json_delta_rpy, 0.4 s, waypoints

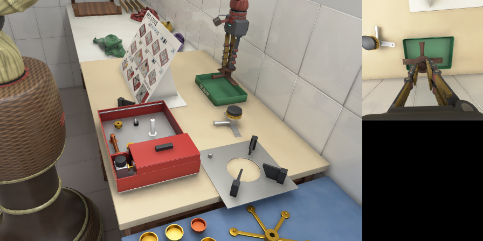R 856 117 151, -1 0 -100, -19 98 0, 22. Base. Camera 474 -925 632, 15 80 -58, 99 -15 5

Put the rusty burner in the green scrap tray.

{"arm": {"position": {"x": 5.9, "y": 25.4, "z": -30.0}, "rotation": {"roll": 0.2, "pitch": -0.2, "yaw": 0.0}, "grip": 0.12}, "base": {"forward": 0.2, "left": 0.1, "turn_left": 0.0}}
